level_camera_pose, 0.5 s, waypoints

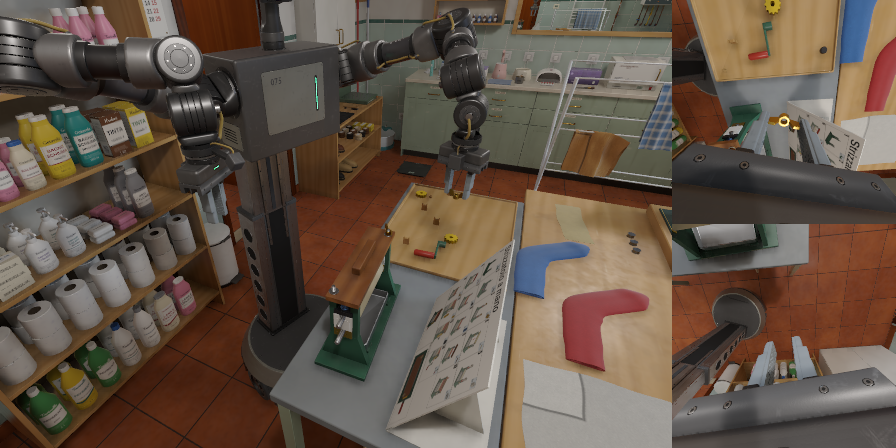R -256 384 630, 0 100 0, -30 0 -95, 24. L 305 451 826, 0 100 0, 72 0 -69, 41. Base. Camera 1614, -1 55 83, 100 3 0
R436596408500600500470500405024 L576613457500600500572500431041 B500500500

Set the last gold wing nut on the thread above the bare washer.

L576613457501600500572500431031 B500500323
